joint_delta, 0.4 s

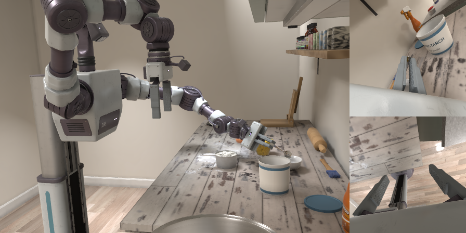R joints 153 37 -127 111 -80 46 152, 423 -257 313, 0 0 -100, 0 -100 0, 104. L joints 76 37 -109 71 24 15 -150, 743 92 117, 63 -77 -10, -47 -28 -83, 8. Torso joints 741. Camera 704 -1182 470, -25 95 -18, 97 25 -5

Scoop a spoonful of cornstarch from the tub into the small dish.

L424494562442593583540492
